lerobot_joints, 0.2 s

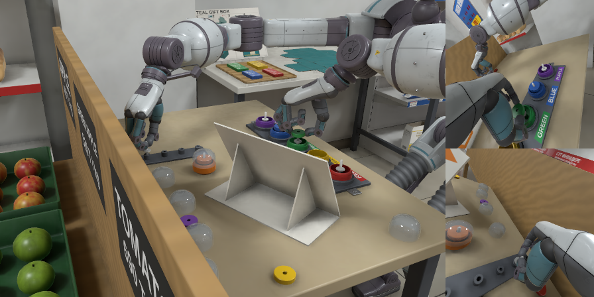R joints 124 27 -87 66 89 -49 -2, 996 -46 36, 8 7 -99, 76 64 11, 0, tips 24 46 132, 28 68 134, 9 54 89. L joints 142 54 -105 131 69 -53 47, 618 65 51, 2 -2 -100, -77 64 -3, 16, tips 24 -33 133, 26 -82 136, 9 -56 78. Torso joints 295. Base. Camera 1214 885 477, -38 -82 -43, -91 42 1
{"right_j1.pos": 123.9, "right_j2.pos": 27.4, "right_j3.pos": -86.7, "right_j4.pos": 66.2, "right_j5.pos": 89.1, "right_j6.pos": -48.6, "right_j7.pos": -1.8, "right_grip.pos": 0, "right_thumb_x.pos": 24.3, "right_thumb_y.pos": 45.9, "right_thumb_z.pos": 132.2, "right_index_x.pos": 27.6, "right_index_y.pos": 67.8, "right_index_z.pos": 134.4, "right_middle_x.pos": 8.8, "right_middle_y.pos": 53.9, "right_middle_z.pos": 89.2, "left_j1.pos": 142.2, "left_j2.pos": 53.7, "left_j3.pos": -104.9, "left_j4.pos": 131.4, "left_j5.pos": 68.9, "left_j6.pos": -52.9, "left_j7.pos": 47.5, "left_grip.pos": 14, "left_thumb_x.pos": 23.9, "left_thumb_y.pos": -32.6, "left_thumb_z.pos": 133.4, "left_index_x.pos": 26.1, "left_index_y.pos": -82.3, "left_index_z.pos": 135.6, "left_middle_x.pos": 8.7, "left_middle_y.pos": -56.2, "left_middle_z.pos": 78.3, "t1.pos": 294.7, "forward.pos": 0.0, "left.pos": 0.0, "turn_left.pos": 0.0}

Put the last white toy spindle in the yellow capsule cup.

{"right_j1.pos": 123.9, "right_j2.pos": 27.4, "right_j3.pos": -86.7, "right_j4.pos": 66.2, "right_j5.pos": 89.1, "right_j6.pos": -48.6, "right_j7.pos": -1.9, "right_grip.pos": 0, "right_thumb_x.pos": 25.1, "right_thumb_y.pos": 50.6, "right_thumb_z.pos": 130.4, "right_index_x.pos": 28.3, "right_index_y.pos": 64.5, "right_index_z.pos": 132.8, "right_middle_x.pos": 8.8, "right_middle_y.pos": 53.9, "right_middle_z.pos": 85.2, "left_j1.pos": 141.7, "left_j2.pos": 53.7, "left_j3.pos": -104.9, "left_j4.pos": 131.6, "left_j5.pos": 68.2, "left_j6.pos": -52.8, "left_j7.pos": 47.9, "left_grip.pos": 1, "left_thumb_x.pos": 24.9, "left_thumb_y.pos": -41.6, "left_thumb_z.pos": 130.3, "left_index_x.pos": 28.1, "left_index_y.pos": -70.3, "left_index_z.pos": 130.6, "left_middle_x.pos": 8.7, "left_middle_y.pos": -56.3, "left_middle_z.pos": 78.2, "t1.pos": 294.7, "forward.pos": -0.1, "left.pos": 0.0, "turn_left.pos": 0.0}
